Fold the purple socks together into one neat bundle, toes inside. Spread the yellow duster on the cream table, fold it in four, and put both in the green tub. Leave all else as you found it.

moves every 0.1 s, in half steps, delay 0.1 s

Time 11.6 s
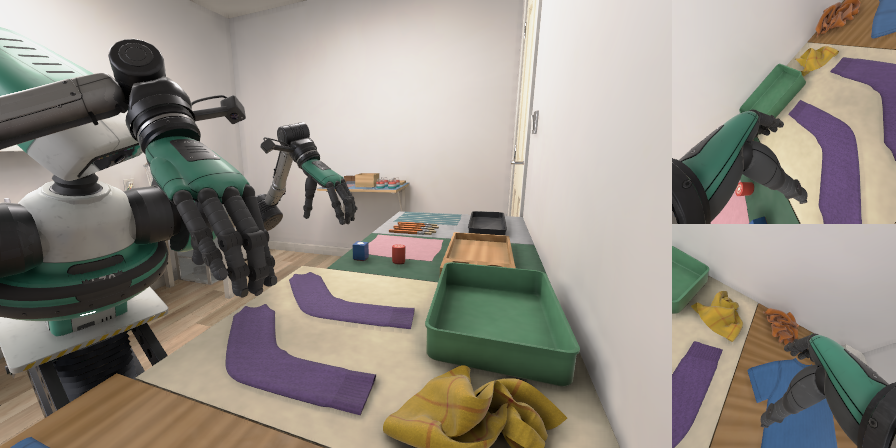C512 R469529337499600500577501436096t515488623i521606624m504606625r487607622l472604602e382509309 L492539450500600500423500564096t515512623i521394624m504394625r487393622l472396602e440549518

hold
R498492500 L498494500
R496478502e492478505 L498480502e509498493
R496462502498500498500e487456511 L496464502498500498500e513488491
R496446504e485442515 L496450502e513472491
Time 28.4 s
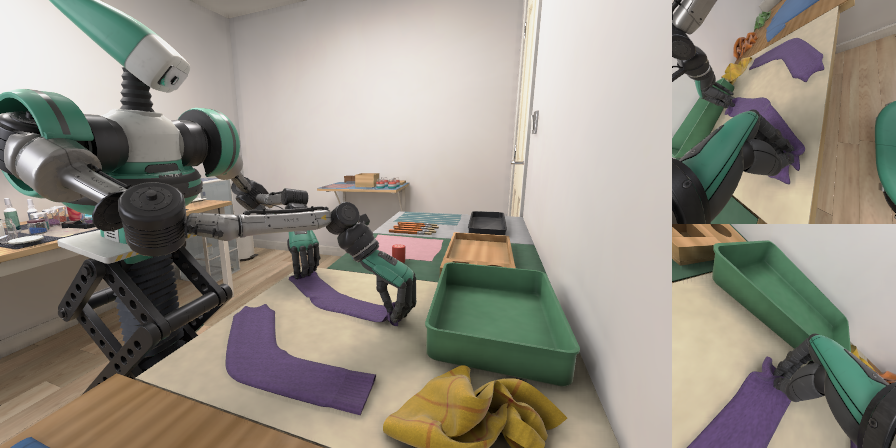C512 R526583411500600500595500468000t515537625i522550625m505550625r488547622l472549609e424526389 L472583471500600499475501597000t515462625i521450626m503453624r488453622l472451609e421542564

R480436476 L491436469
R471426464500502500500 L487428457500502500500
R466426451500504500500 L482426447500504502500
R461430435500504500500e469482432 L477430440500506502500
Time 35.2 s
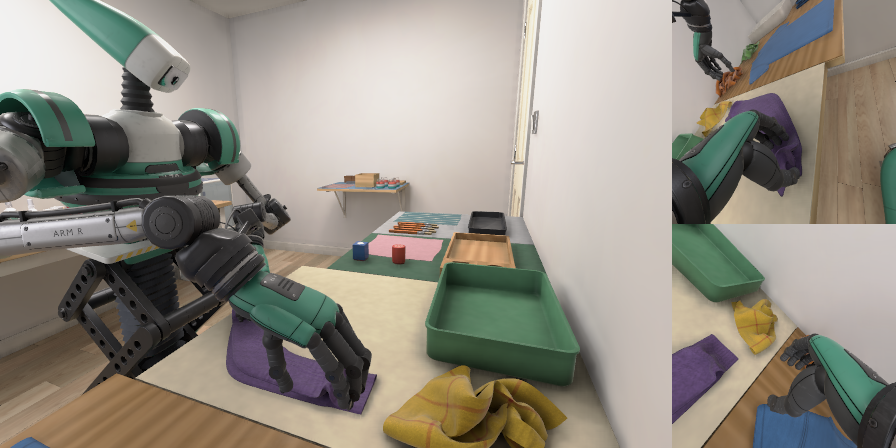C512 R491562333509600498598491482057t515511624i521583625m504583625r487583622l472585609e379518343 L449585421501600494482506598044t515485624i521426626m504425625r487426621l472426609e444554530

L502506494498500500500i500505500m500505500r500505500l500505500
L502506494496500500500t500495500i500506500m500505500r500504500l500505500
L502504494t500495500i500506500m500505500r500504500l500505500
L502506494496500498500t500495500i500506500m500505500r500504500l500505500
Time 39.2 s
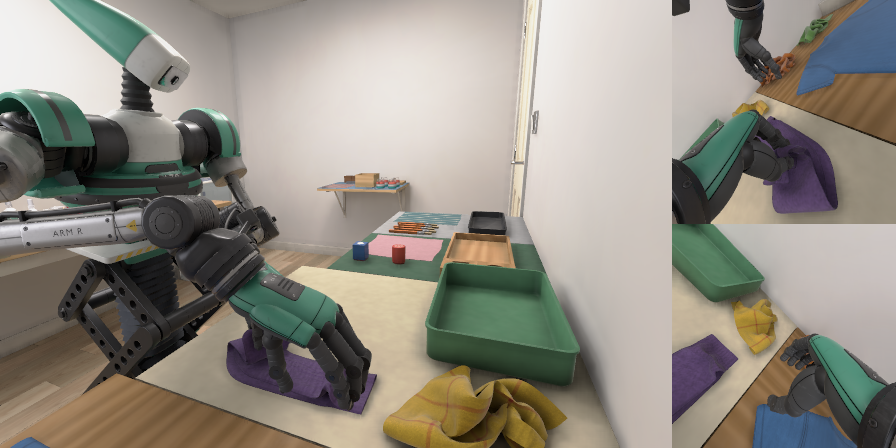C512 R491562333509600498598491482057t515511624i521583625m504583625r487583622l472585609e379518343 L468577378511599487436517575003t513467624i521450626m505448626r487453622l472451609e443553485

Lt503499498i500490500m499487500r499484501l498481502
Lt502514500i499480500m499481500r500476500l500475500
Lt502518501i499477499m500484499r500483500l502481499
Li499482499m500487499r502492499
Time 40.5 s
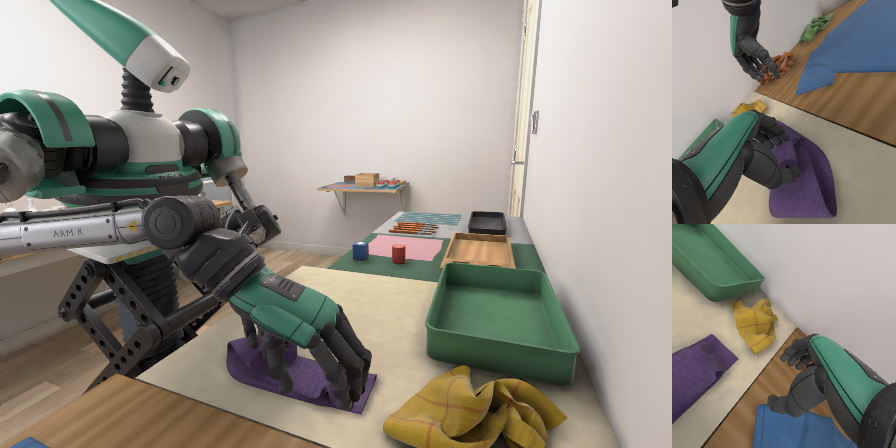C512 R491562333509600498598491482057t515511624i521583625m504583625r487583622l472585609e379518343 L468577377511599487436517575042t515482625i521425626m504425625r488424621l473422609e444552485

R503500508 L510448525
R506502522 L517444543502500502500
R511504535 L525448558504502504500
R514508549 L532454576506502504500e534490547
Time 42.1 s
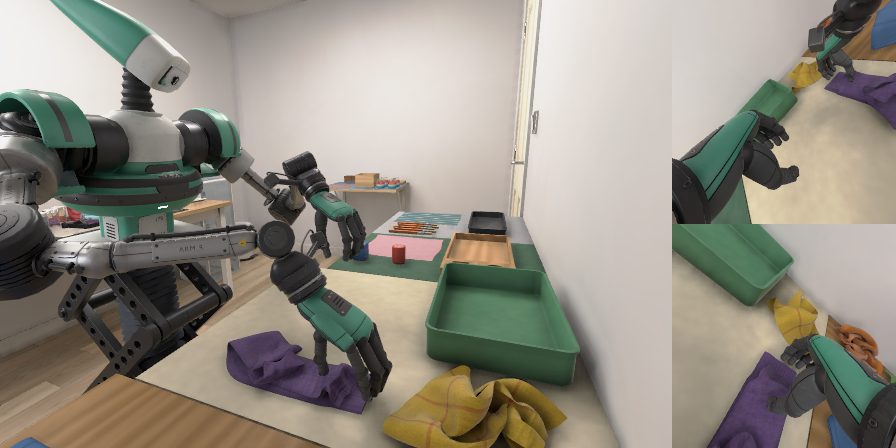C512 R500582361495600502593506463061t515509624i521585625m504585625r487585622l472587609e395527355 L500556430507600494425509566042t515482625i521425626m504425625r488424621l473422609e458546523

L504500506
R500498500
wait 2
R500502500
R500504500
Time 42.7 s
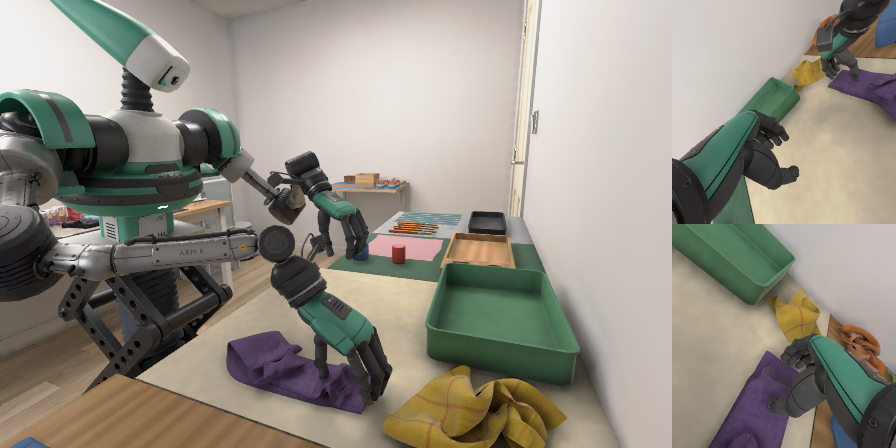C512 R500583361495600502593505463061t515509624i521585625m504585625r487585622l472587609e395528355 L501556431507600494425509565042t515482625i521425626m504425625r488424621l473422609e458545524

R498506500
R498506500
R500506500
R500506502t500504500i500497500m500497500r500497500l500497500
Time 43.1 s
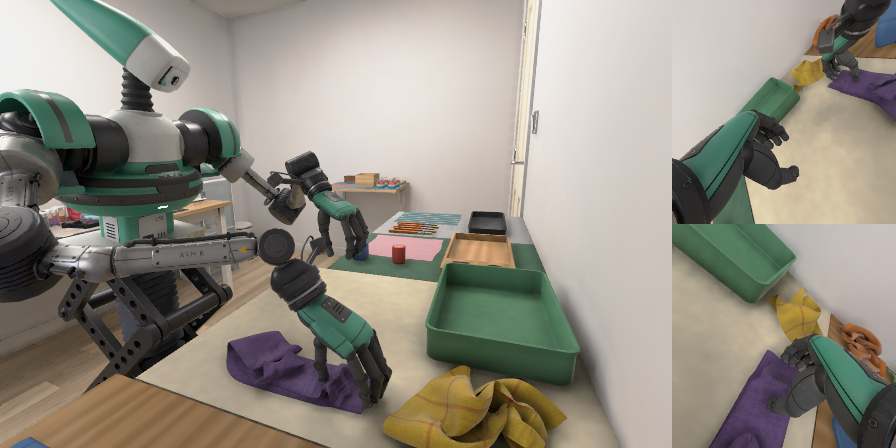C512 R500584361495600502593505463061t515509624i521585625m504585625r487585622l472587609e395528355 L501556431507600494425509565042t515482625i521425626m504425625r488424621l473422609e458545524

R496506502t500506500i500495500m500495500r500495500l500495500
R494504502500500502500r500495500l500495500
R492504503t500505500i500495500m500495500r500495500l500495500
R492504503t500504500i500495500m500495500r500495500l500495500
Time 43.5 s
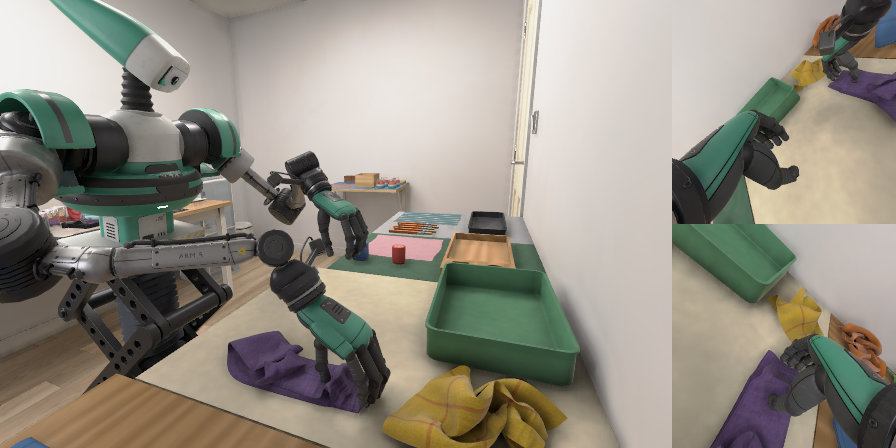C512 R500584361496600502593505463054t515513624i521582625m504580625r487581622l472582609e395529355 L501556431507600494425509565042t515482625i521425626m504425625r488424621l473422609e458545524

R490506503500500504500t500504500i500495500m500495500r500495500l500495500
R490506503t500504500i500495500m500495500r500495500l500495500
R490506503t500504500i500495500m500495500r500494500l500495500
R490506503502500504500t500504500i500495500m500495500r500494500l500495500
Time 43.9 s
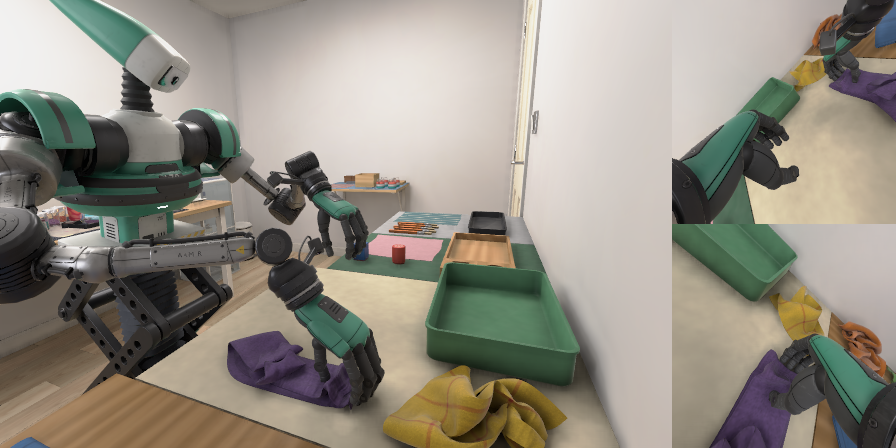C512 R498584361495600502593506463044t515517624i521579625m504574625r487575622l472576609e394529355 L501556431507600494425509565042t515482625i521425626m504425625r488424621l473422609e458545524

R490506503t500504500i500495500m500495500r500494500l500495500
R490506503t500504500i500495500m500495500r500494500l501495500
R490506503500500506500t500504500i500494500m500495500r500494500l501495500
R492506503t500504500i500494500m500495500r500494500l500495500
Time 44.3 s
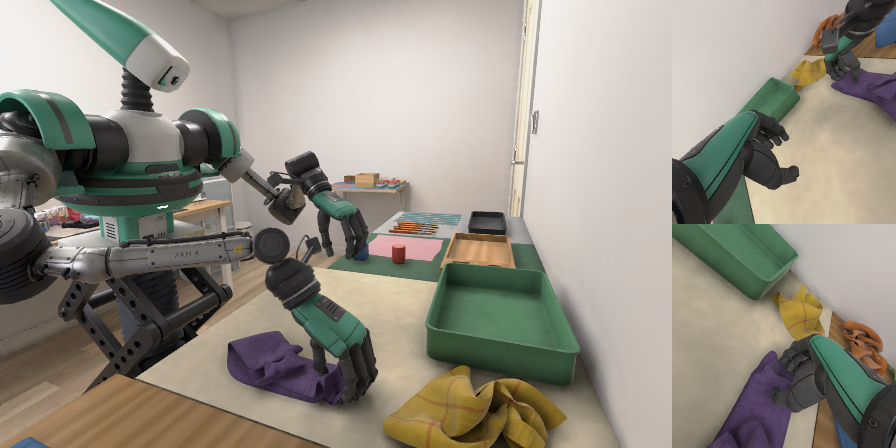C512 R497584362494600503592507463035t515522624i521575626m504568625r487567622l472570609e393529354 L501556431507600494425509565042t515482625i521425626m504425625r488424621l473422609e458545524

R492506503502500506500t500504500i500494500m500495500r500494500l500495500
R490506503502500506500t500504500i500494500m500495500r500494500l500495500
R490508503503500508500t500504500i500493500m500495500r500494500l500495500
R490508503503500508500t500504500i500493500m500495500r500494500l500495500
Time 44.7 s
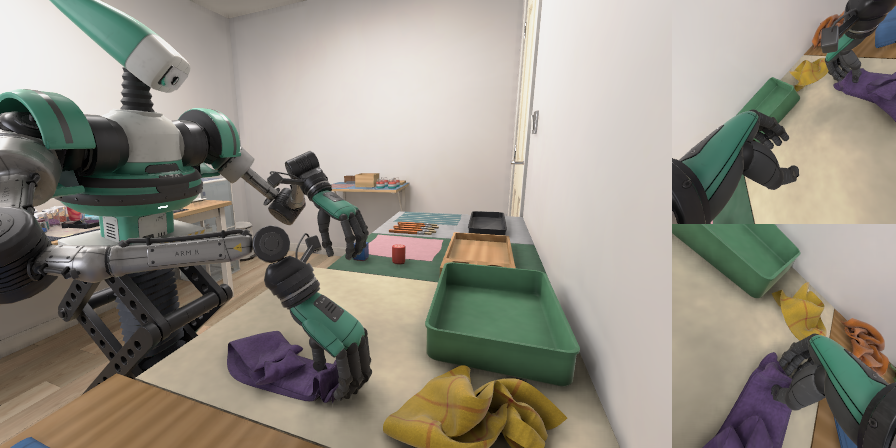C512 R496584362491600504592510462025t515526624i521570626m504562625r487559622l472563609e394528354 L501556431507600494425509565042t515482625i521425626m504425625r488424621l473422609e458545524

R490508503503500508500t500504500i500493499m500495500r500494499l500495500
R490508503503500508500t500505500i500493499m500495500r500494499l500495500
R490506503t500505500i500494500m500495500r500494500l500495500
R490504503500500504500t500505500m500494500r500495500l500495500
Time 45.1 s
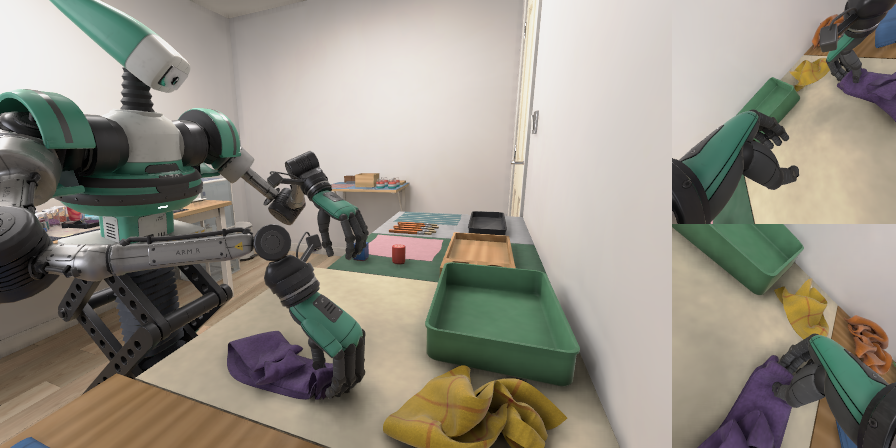C512 R494584363487599506592514463014t515531624i521562625m504557626r487552621l472557609e394528355 L501556431507600494425509565042t515482625i521425626m504425625r488424621l473422609e458545524

R490504501t500506500i500495500m500494499l500495500
R492506503t500506500i500494500m500493499l501495500
Rt500508500i500493500m500493499
Rt500503499i500492499
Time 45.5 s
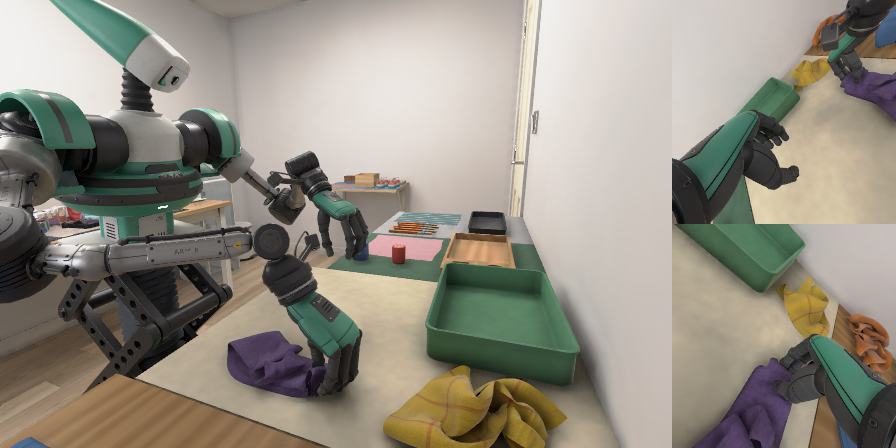C512 R493584363486599506592515463007t515533625i521557626m503553627r487547622l472550609e394528354 L501556431507600494425509565042t515482625i521425626m504425625r488424621l473422609e458545524

R496506500i500491497m501497498
Rt501515496m501494497
R496506500t502528491i499488495m501491496
Rt504539484i498482492m501488494
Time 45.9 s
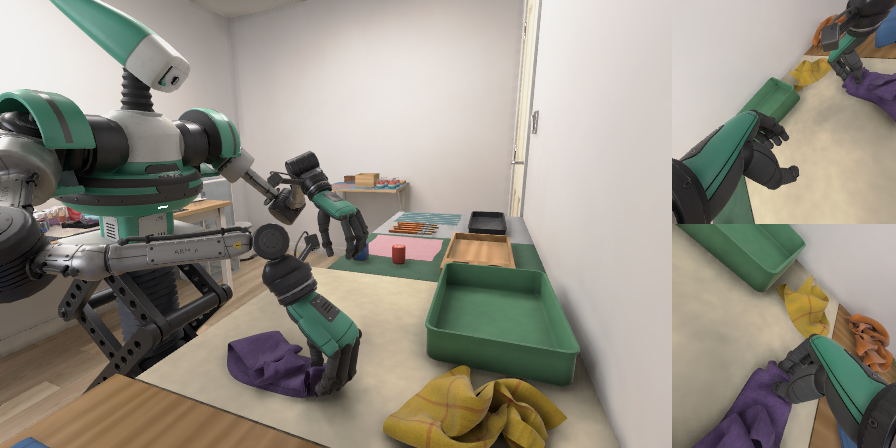C512 R493584363486599506592515463005t515531626i522553626m503551627r487547622l473549609e393528354 L501556431507600494425509565042t515482625i521425626m504425625r488424621l473422609e458545524

Rt504540482i497480491m502487493
hold
hold
hold
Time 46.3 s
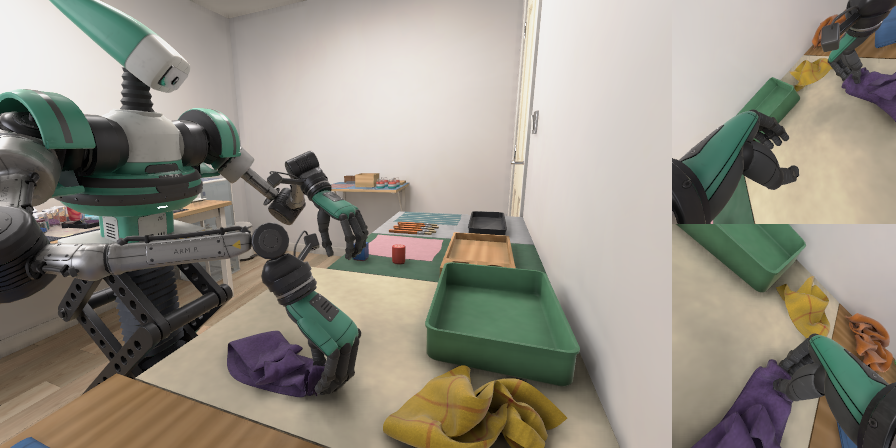C512 R493584364486599506592515463003t515535626i521554626m501551627r487547622l473549609e393528354 L501556431507600494425509565042t515482625i521425626m504425625r488424621l473422609e458545524

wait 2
R496494500500500500500
R492486503498500498500
R484468505498500494500
R475450510495500490500
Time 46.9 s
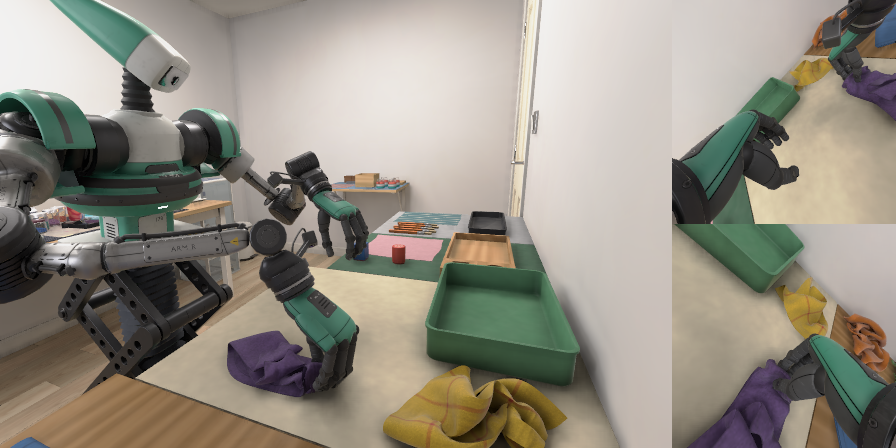C512 R492582364487599505592514463003t515535626i522554627m501551627r487547622l473549609e393528353 L501556431507600494425509565042t515482625i521425626m504425625r488424621l473422609e458545524

R461436515495500484500
R448436522492500479500
R434446527490500475500
R424462530488500471500
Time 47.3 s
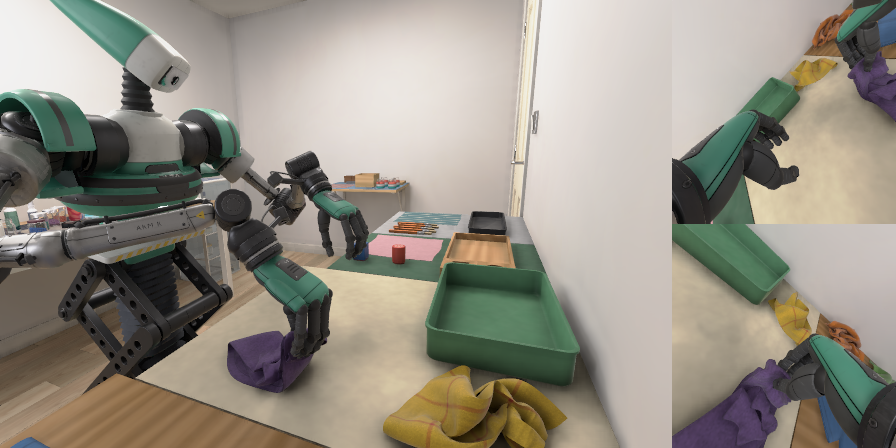C512 R484569367500600500593500462003t516535626i522555627m501551627r487547622l473549609e383526348 L501556431507600494425509565042t515482625i521425626m504425625r488424621l473422609e458545524

R422484530488500471500
R424506532488500473500e415488485
R430524530490500475500e427490492
R440534527492500479500
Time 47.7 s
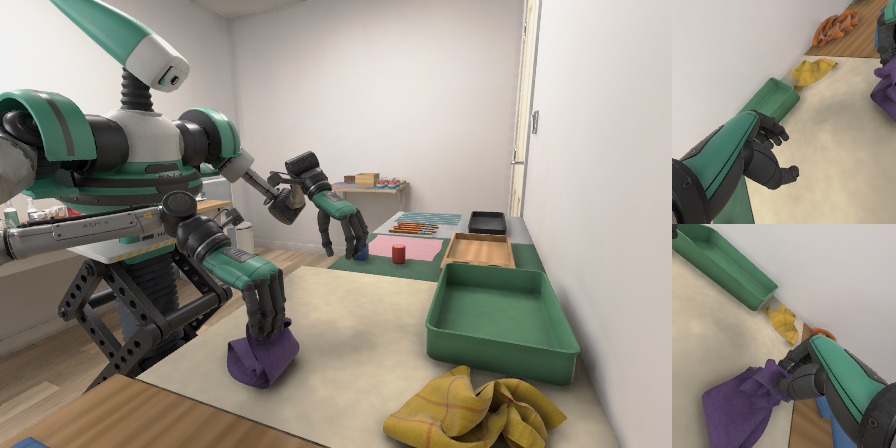C512 R469567374520597491590478463002t516536626i522555627m501552628r487547622l473549609e365524344 L501556431507600494425509565042t515482625i521425626m504425625r488424621l473422609e458545524

R451540520495500486500 L500500500
R463536515497500490500
R475530510
R485520507500500498500t503536484i497478491l499501500
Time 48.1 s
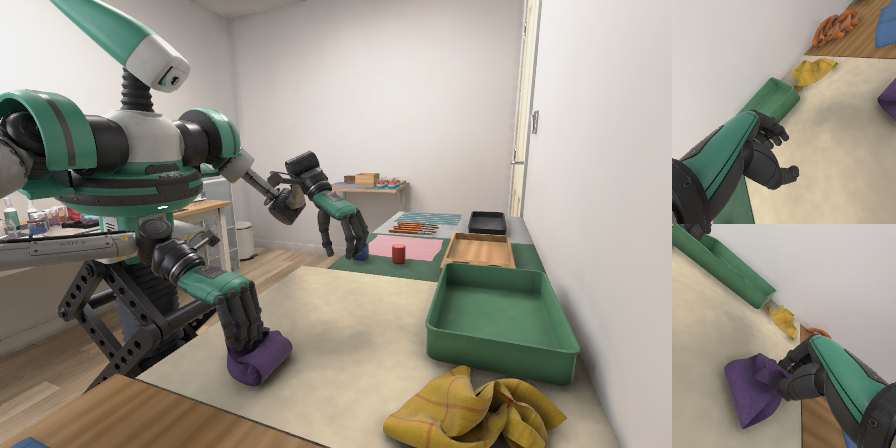C512 R460574378530595488588467464002t516536625i522555627m501552628r487547622l473549609e354524344 L501556431507600494425509565042t515482625i521425626m504425625r488424621l473422609e458545524

R492508503t502524490i498488495m503495496r499507501l498506501
Rt500499498i499507500m502512498r499520502l497519501
Rt500483499i500518499m502520498r500526501l499525500
Rt499478499i499518498m502520498r501517500l501520499
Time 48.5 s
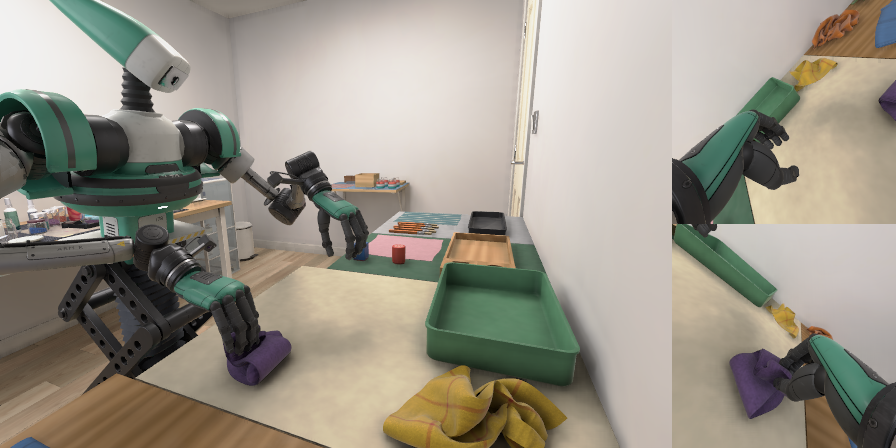C512 R458576378531594487587467464008t516536624i521560627m503559626r486560623l470561611e353524344 L501556431507600494425509565042t515482625i521425626m504425625r488424621l473422609e458545524

R500500500t499481500i500515498m501514499r502507498
Rt500493500i500506499r501505499l502506499
Ri500501500m500502500r500505499
R500500500i500500501m500501500r500505500l501503500
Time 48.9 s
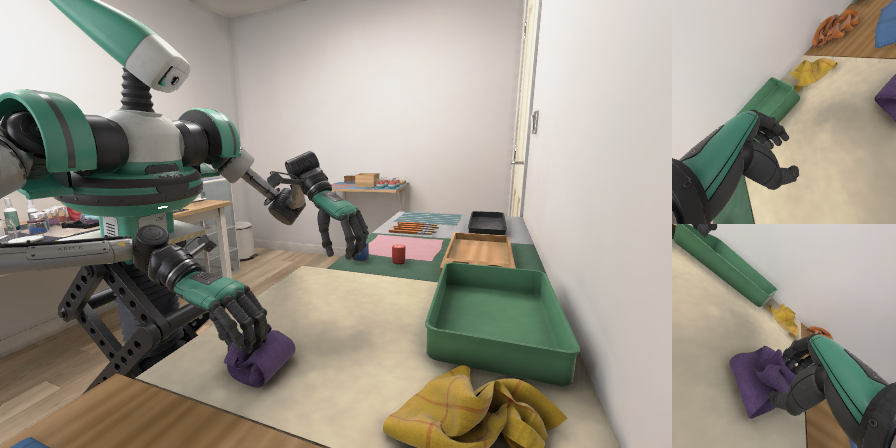C512 R458576378531594487587467464046t515516624i521577625m504577625r488574622l472577609e353524344 L501556431507600494425509565042t515482625i521425626m504425625r488424621l473422609e458545524

R498502500500500504500t500499500i500501500l500502500
R496506502503500508500t500499500
R488508505505500516500
R481510510508500519500
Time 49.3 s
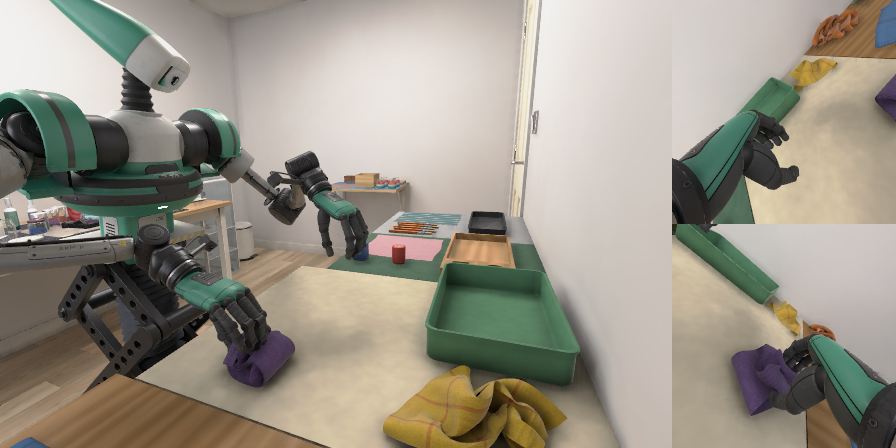C512 R457577378527596489589471464047t515516624i521578625m504577625r488578622l472580609e353524344 L501556431507600494425509565042t515482625i521425626m504425625r488424621l473422609e458545524

R471510514510500521500
R463510519508500519500
R457506519507500517500
R457504519505500514500
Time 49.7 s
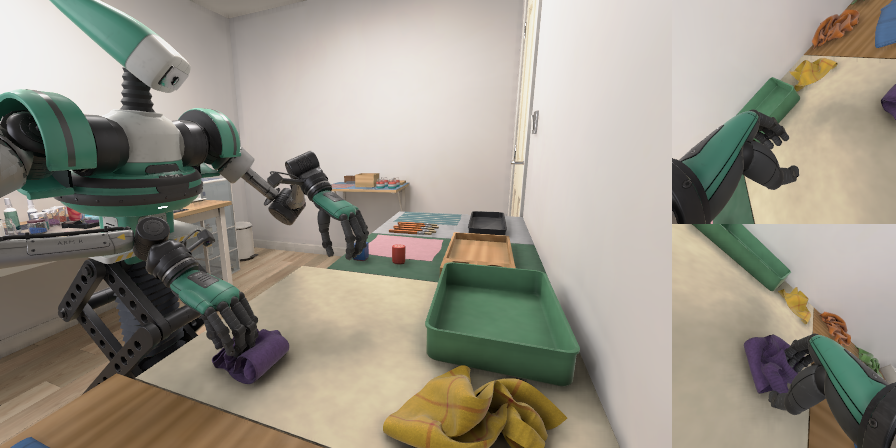C512 R451579382513599494592486463047t515516624i521578625m504577625r488578622l472580609e353523343 L501556431507600494425509565042t515482625i521425626m504425625r488424621l473422609e458545524

R467490517505500512500i500499500
R481474510505500512500
R506456498503498510500
R529446488503494508500
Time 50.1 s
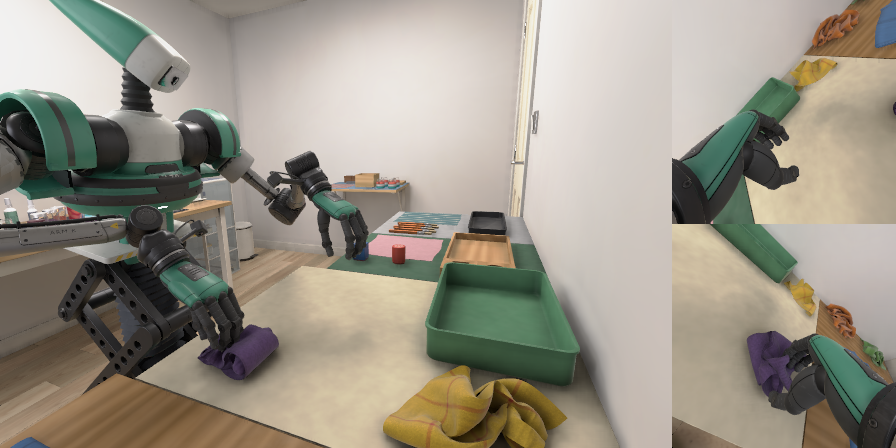C512 R445576384504600498592495462047t515516624i521578625m504577625r488578622l472580609e352521343 L501556431507600494425509565042t515482625i521425626m504425625r488424621l473422609e458545524

R554446474502492502500e534488493
R571450464500490498500e538492495
R581456457498488496500e542498499
R585460455498486496500
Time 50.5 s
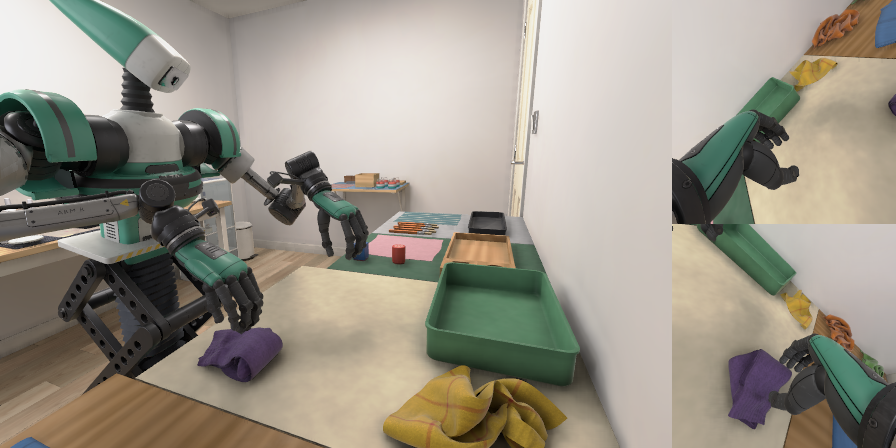C512 R457565379503600499595496468047t515516624i521577625m504577625r488578622l472580609e358519341 L501556431507600494425509565042t515482625i521425626m504425625r488424621l473422609e458546524

R581464457500486494500
R573466462500488494500
R556474470500492494500
R536482479498494496500
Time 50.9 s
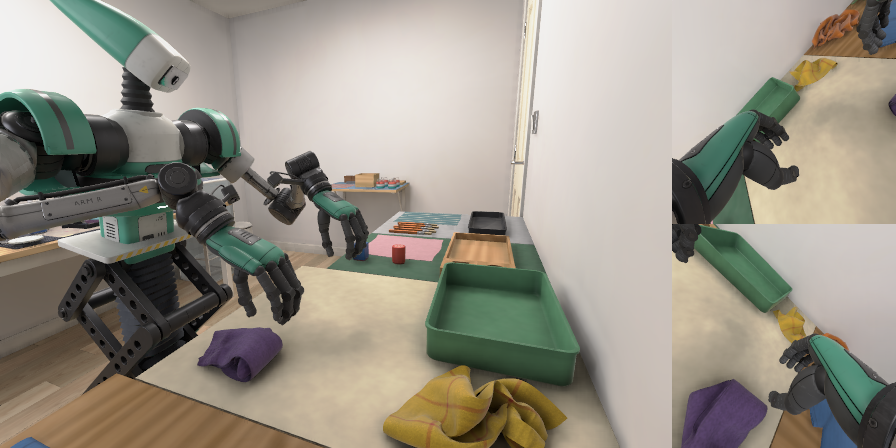C512 R473558370506600499597494477047t515516624i521577625m504577625r488578622l472580609e367519342 L501556431507600494425509565042t515482625i521425626m504425625r488424621l473422609e458545524

R517492491
hold
hold
hold
hold
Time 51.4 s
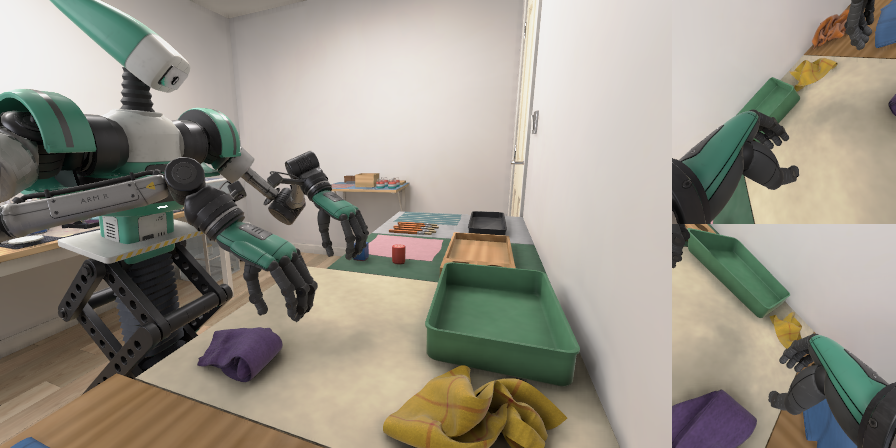C512 R476557368507600498597492479047t515516624i521577625m504577625r488578622l472580609e370519342 L501556431507600494425509565042t515482625i521425626m504425625r488424621l473422609e458545524

hold
B506504501
B514510504
B524516507
B528519508
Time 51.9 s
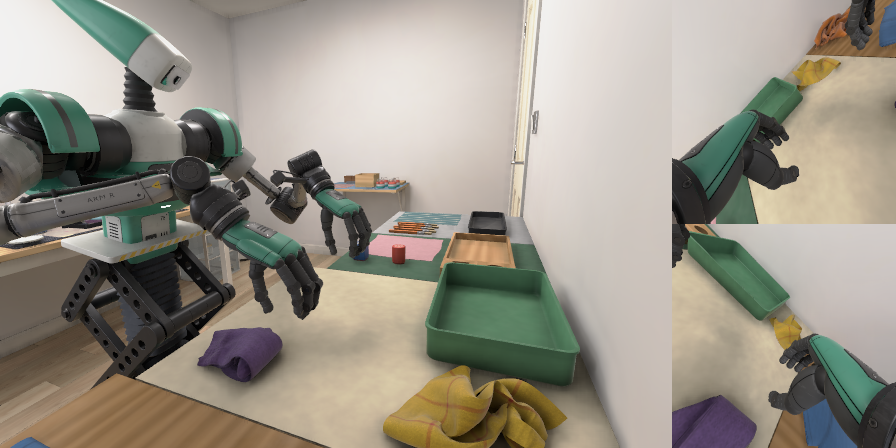C512 R480557369508600498597492479047t515516624i521577625m504577625r488578622l472580609e373519343 L504556432508600494424510565042t515482625i521425626m504425625r488424621l473422609e461545525

B529519508
B524516507
B515510504
hold
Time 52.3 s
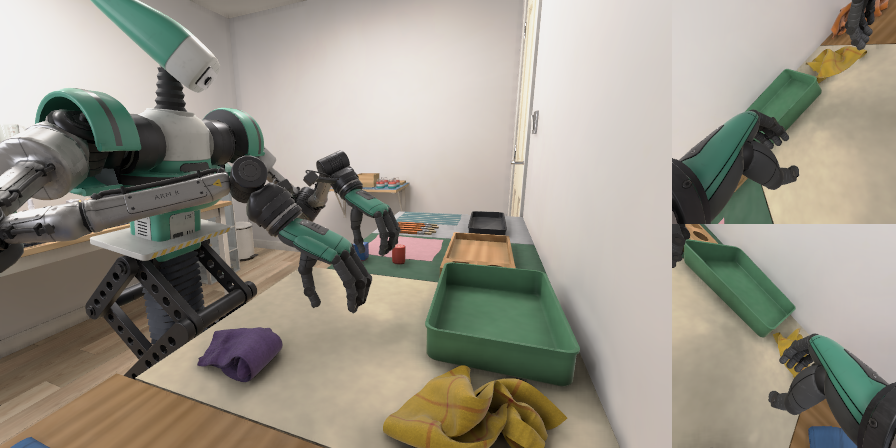C512 R497557374507600498598493482047t515516624i521577625m504577625r488578622l472580609e390520345 L520557438507600494423509563042t515482625i521425626m504425625r488424621l473422609e473545529

hold
hold
hold
hold
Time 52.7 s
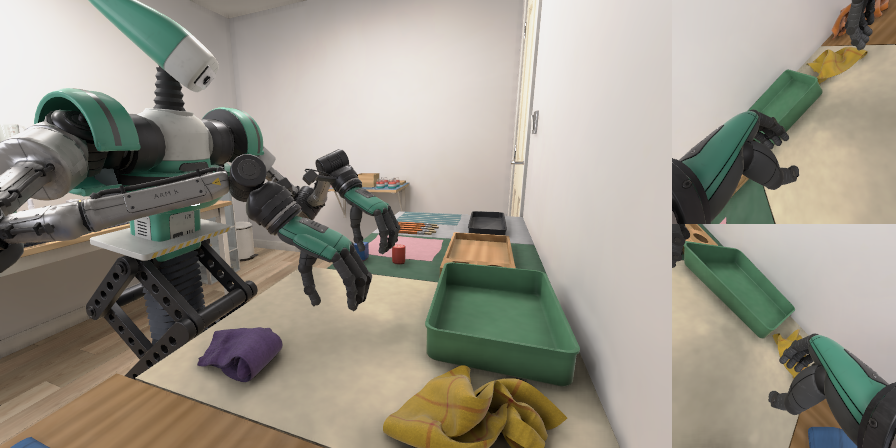C512 R496557374508600498598492481047t515516624i521577625m504577625r488578622l472580609e391519345 L519556437507600494423509563042t515482625i521425626m504425625r488424621l473422609e474545530

hold
hold
hold
hold
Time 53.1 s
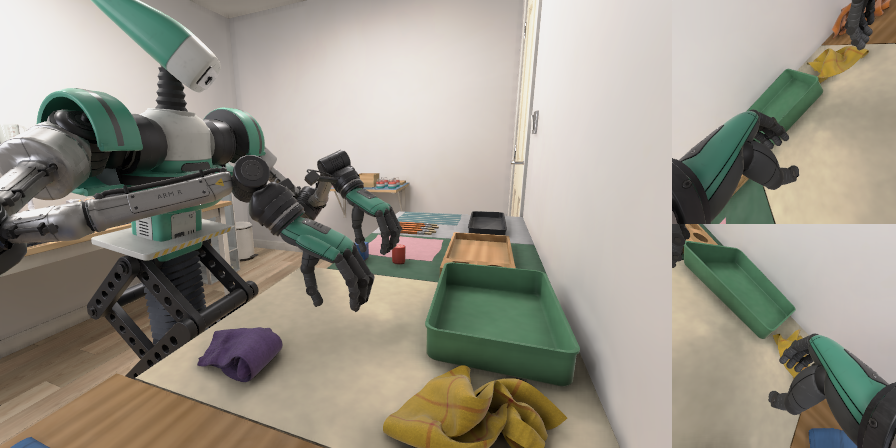C512 R497557374508600498598492481047t515516624i521577625m504577625r488578622l472580609e391519345 L520556438507600494423509563042t515482625i521425626m504425625r488424621l473422609e474545530

hold
R516504495502500500500 L505500514t500497500i500503500m500501500r500501500l500502500
R535508489504500500500 L512498529500498500500t500494500i500505500m500505500r500505500l500505500
R561512481508502499500 L520498555502494502500t500498500i500502500m500501500l500505500
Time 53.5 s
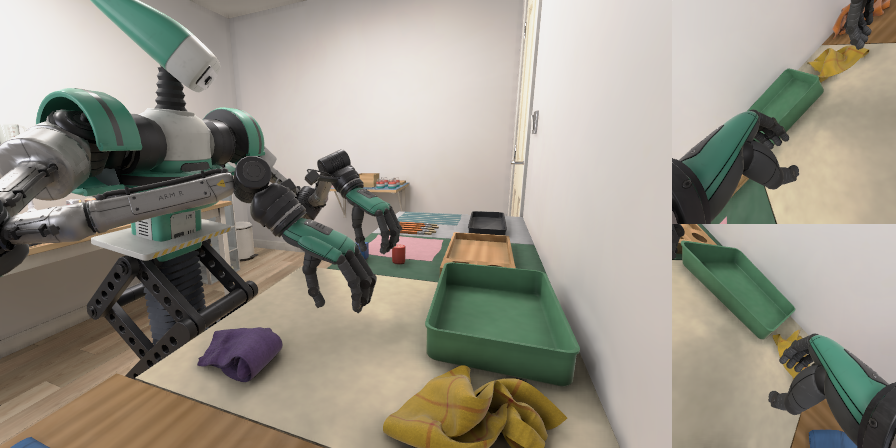C512 R499558373508600499598492481047t515516624i521577625m504577625r488578622l472580609e392520345 L520556439507600494423509563039t515481625i521427626m504426625r488425621l473423609e474545530

R584518473512502499500 L530500574502492504500t500491499i500505499m500503500
R600522466514502499500 L535498588502492504500t500498500i500501500m500502500
R606524466514502499500 L535498591502492502500t500494498i500504499
R606526466514502497500 L535498590502492502500t500502500i500499500
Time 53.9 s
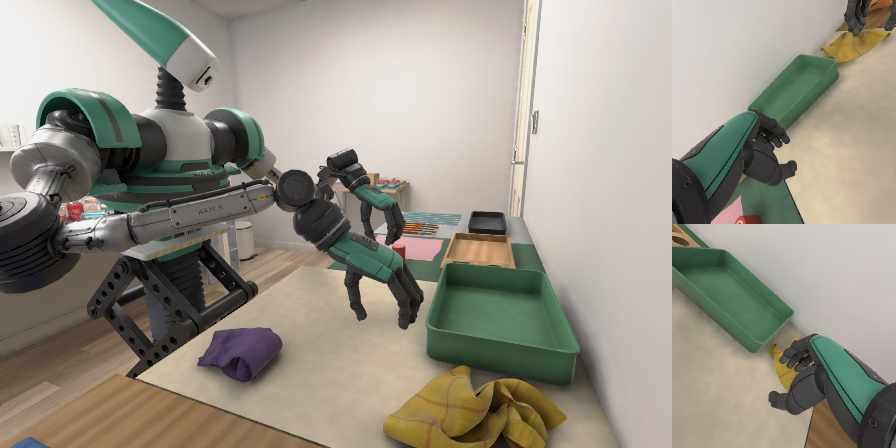C512 R516562368507599508598494480047t515516624i521577625m504577625r488578622l472580609e404523350 L526556455506600496419507559029t515474624i521431625m504429625r488429621l473427609e472543541

R598530470512504497500 L533498582502492502500
R578538478508504497500 L525498562502494502500
R559548489506502498500 L515498541
R538554497 L508500519
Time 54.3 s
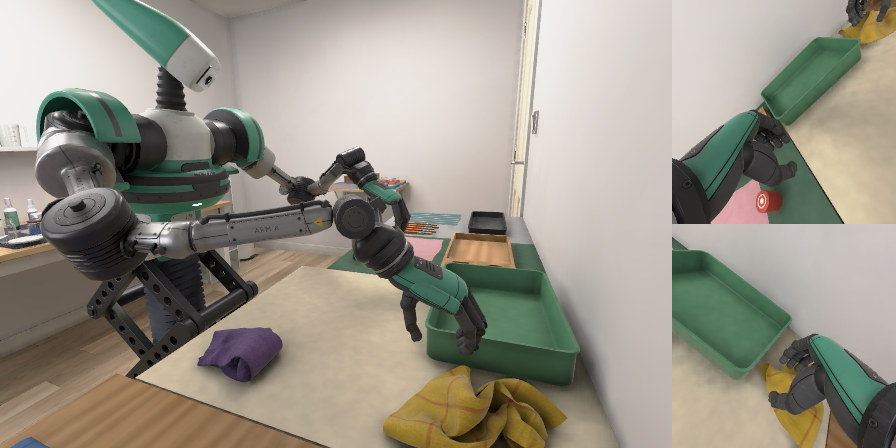C512 R535569362508599515597496478047t515516624i521577625m504577625r488578622l472580609e421524360 L532555470505600497417506555031t515476624i521430625m504430625r488429621l473427609e468539552

R522556502
R512554503
R508546503 L498498500
R506532502
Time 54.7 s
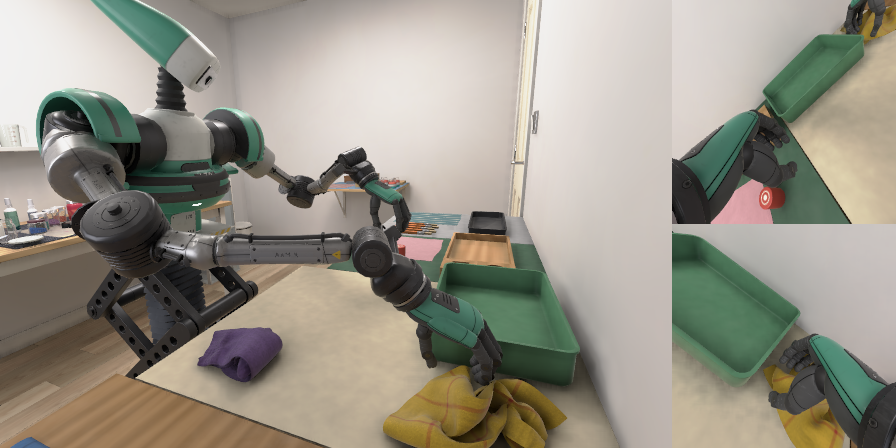C512 R539580363509598516597495478047t515516624i521577625m504577625r488578622l472580609e427526367 L533555471505600497417505555031t515476624i521430625m504430625r488429621l473427609e468538554

R504520502
hold
R500502500
hold
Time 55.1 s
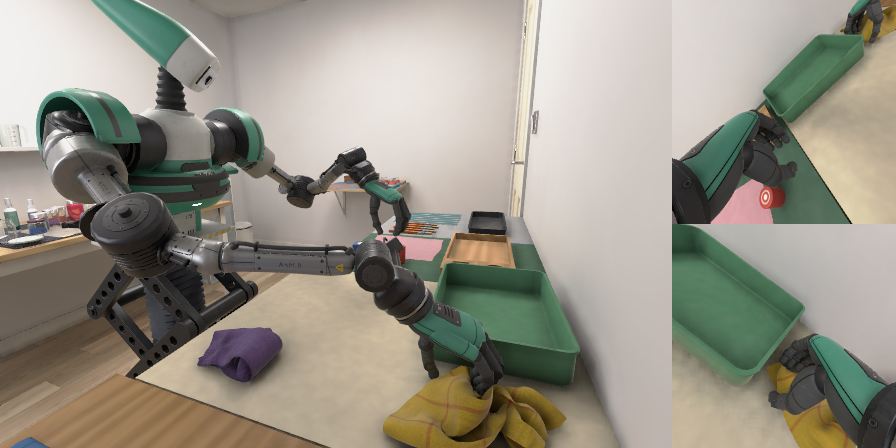C512 R540584363509598516597495477047t515516624i521577625m504577625r488578622l472580609e429527369 L533555472505600497417505555031t515476624i521430625m504430625r488429621l473427609e468538554

hold
Rt500505500i500495500m500495500r500495500l500495500
hold
Rt500505500i500495500m500495500r500495500l500495500
Rt500504500i500495500m500496500r500495500l500495500
Rt500504500m500496500r500495500l500495500
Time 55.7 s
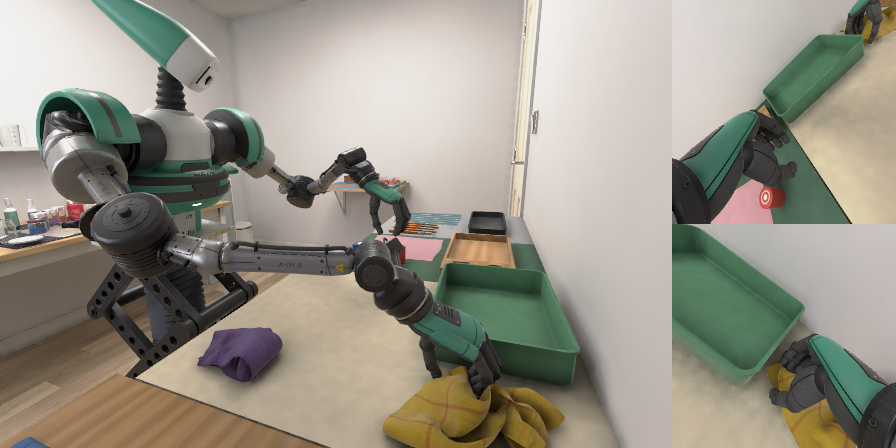C512 R540584363509598516597495477037t515520624i521572625m504572625r488572622l472574609e429527369 L533555472505600497417505555031t515476624i521430625m504430625r488429621l473427609e468538554

Rt500504500i500495500m500496500r500495500l500495500
Rt500505500i500495500m500496500r500495500l500495500
Rt499505500i500495500m500496500r500495500l500495500
Rt499505500i500495500m500496500r500495500l500495500
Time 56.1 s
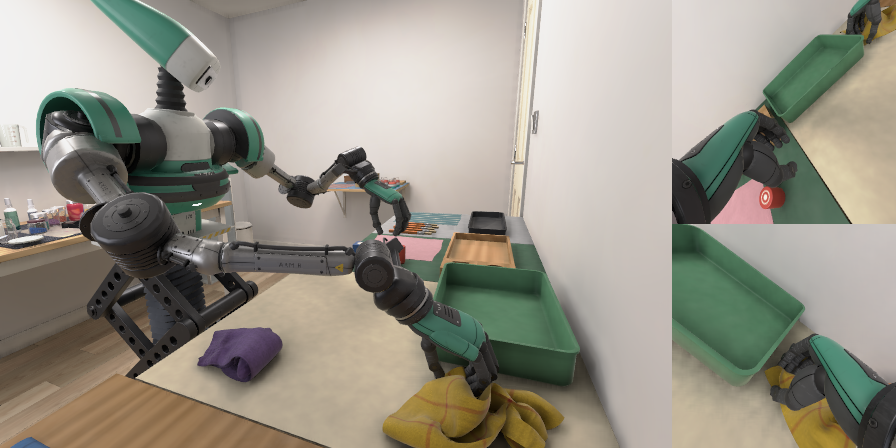C512 R540584363509598516597495477026t516525625i521566625m504567625r488566622l472568609e429527369 L533555472505600497417505555031t515476624i521430625m504430625r488429621l473427609e468538554

Rt500505500i500495500m500495500r500495500l500495500
Rt500505500i500495500m500495500r500495500l500495500
Rt500505500i500495500m500495500r500495500l500495500
Rt500505500i500495500m500495500r500495500l500495500
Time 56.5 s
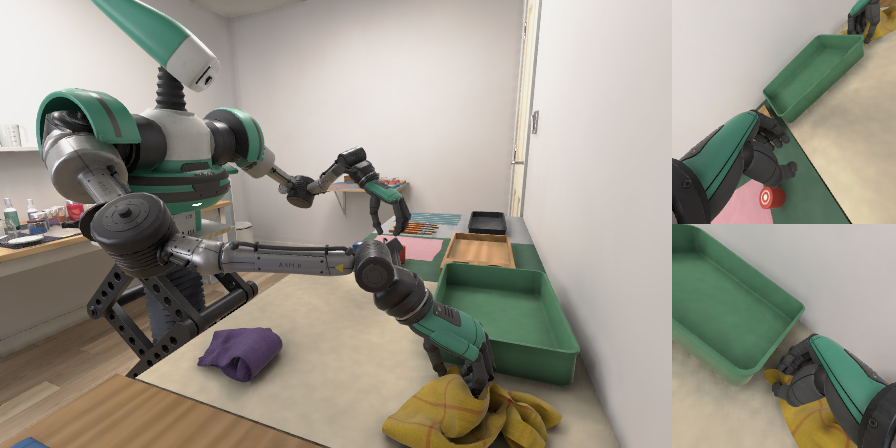C512 R540584363509598516597495477014t515531625i521560625m504561625r488560622l472561609e429527369 L533555472505600497417505555031t515476624i521430625m504430625r488429621l473427609e468538554

Rt500505500i500495500m500495500r500495500l501495500
Rt500506500i500494500m500495500r500494500l501495500
Rt500506500i500494500m500495500r500494500l500495500
Rt500506500i500494499m500495500r500494500l500495500
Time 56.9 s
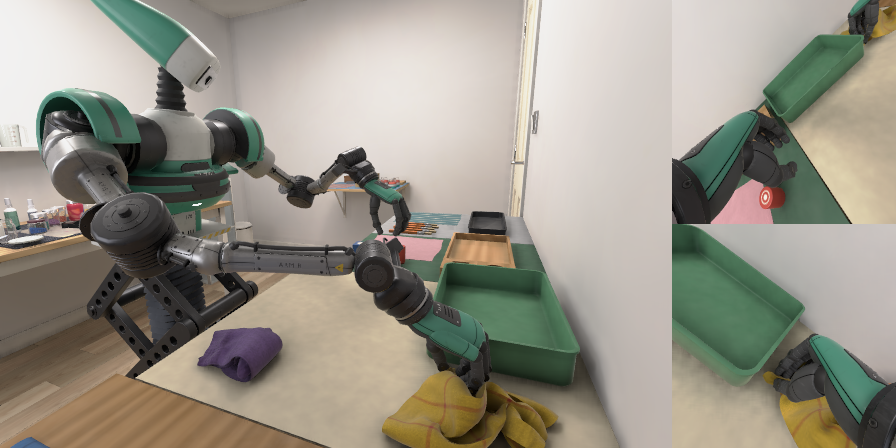C512 R540584363509598516597495477002t515537625i521553626m504555625r488553622l473555609e429527369 L533555472505600497417505555031t515476624i521430625m504430625r488429621l473427609e468538554

Rt500507500i500494498m500495500r500495500l500495500
Rt500508499m500495500
Rt500505498i500497499m500499499
Rt501517494i499490497m500496498
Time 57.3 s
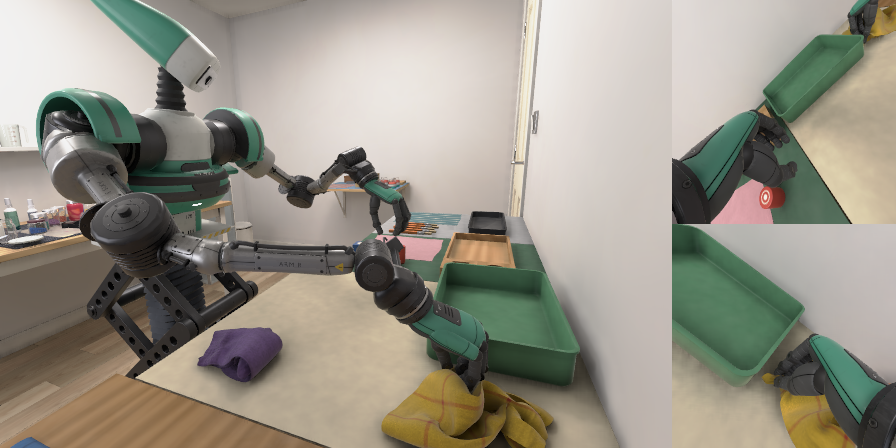C512 R540584363509598516597495477000t515539626i522552626m504551626r488547622l472550609e429527369 L533555472505600497417506555031t515476624i521430625m504430625r488429621l473427609e468538554

Rt503528488i498484494m501493496
Rt504535483i497480491m501490495
Ri496481491
hold
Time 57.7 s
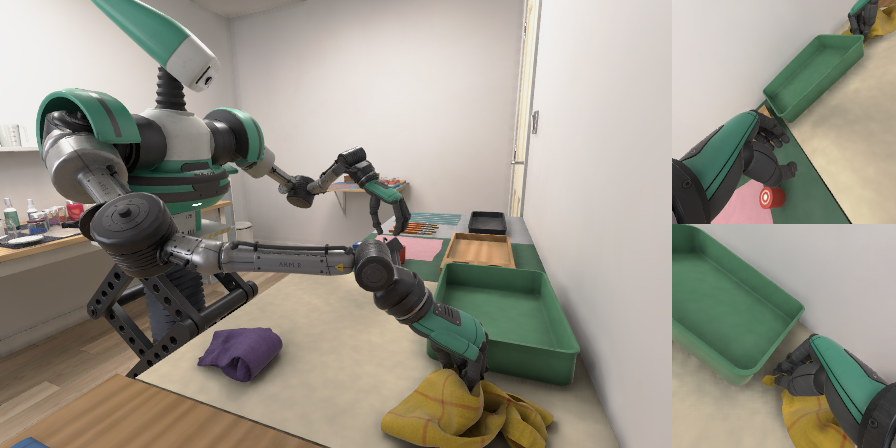C512 R540584363509598516597495477000t515543625i523550626m504551626r488547622l472549609e429527369 L533555472505600497417506555031t515476624i521430625m504430625r488429621l473427609e468538554

hold
R494494498
R488486499498500500500e484494479
R476472498496500500500
R466460503496500500500t503528486i496482492m500490495
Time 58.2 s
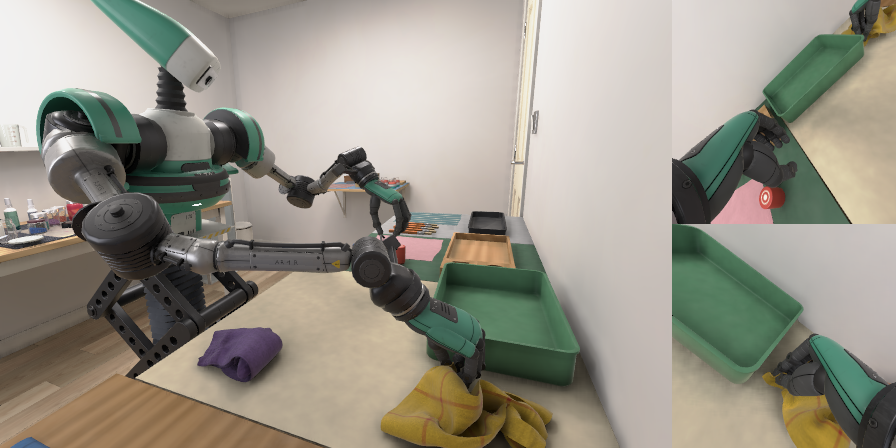C512 R538582363509599515597495477000t515544624i523551626m504552626r488547622l472549609e427527367 L533555472505600497417505555031t515476624i521430625m504430625r488429621l473427609e468538554

R451458516494498502500t503525488i497484493m500491495
R438464531494496502500t504528486i496482492
R428474548492494503500t505531485i497480491m502490495
R421478562492492503500
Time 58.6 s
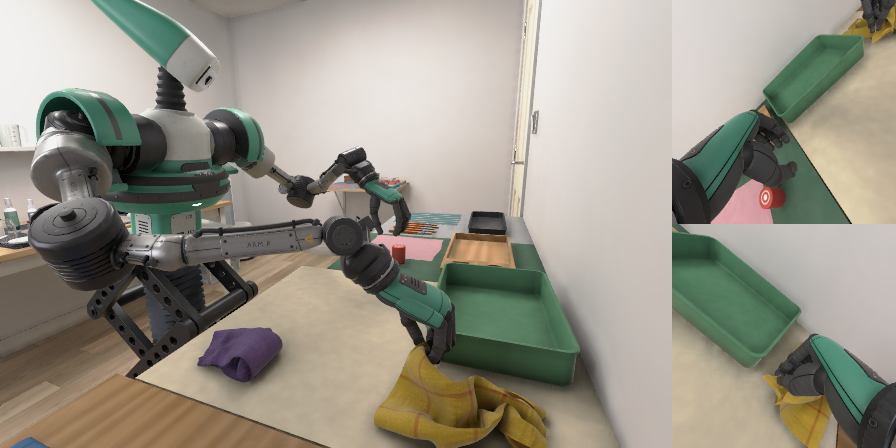C512 R528574367508599510598494479000t513544624i521551626m502551625r488547622l472549609e417527359 L533555472505600497417505555031t515476624i521430625m504430625r488429621l473427609e468538554

R419482571492492503500
R422486574492492503500
R432492584494490502500
R443496591494488502500e484504495
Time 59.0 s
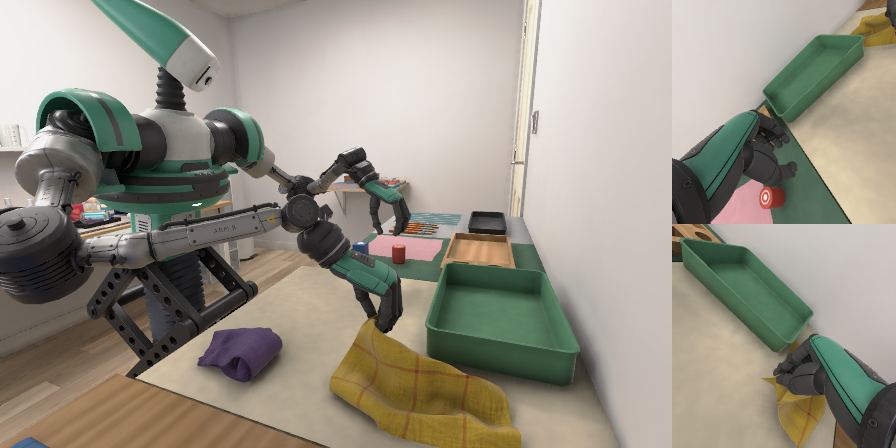C512 R511571382507600505599494485000t514545624i523551626m502551626r488547622l472549609e405528353 L533555472505600497417505555031t515476624i521430625m504430625r488429621l473427609e468538554

R454502598496486502500
R462504601496486502500
R466506607496486502500t505528487i496482492
R468506607496486500500t505529485i496481491
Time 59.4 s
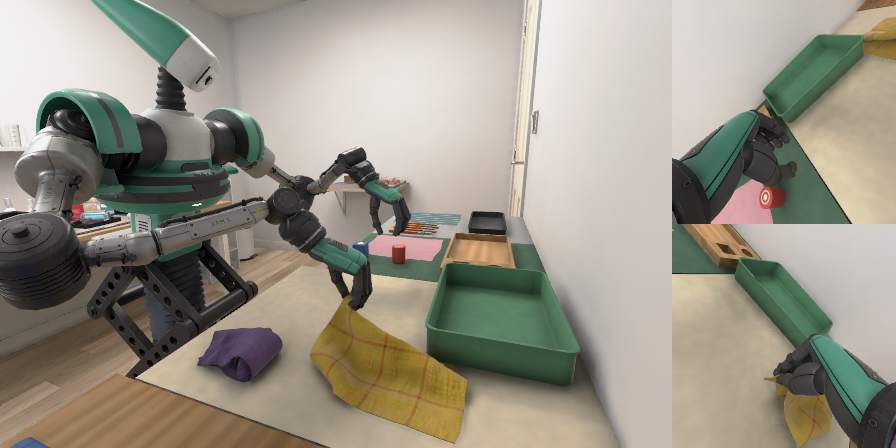C512 R502571402505600502600495495000t514545624i523551626m502551626r488547622l472549609e404531354 L533555472505600497417505555031t515476624i521430625m504430625r488429621l473427609e468538554

R470508607496486500500t505528487i496482492
R474508606498486500500t504525489i497484493m503491496
R476506606500486500500t504520492i497486494m502493497e537520539
R478508606500486500500t505523490i498484493m502491496e540520543
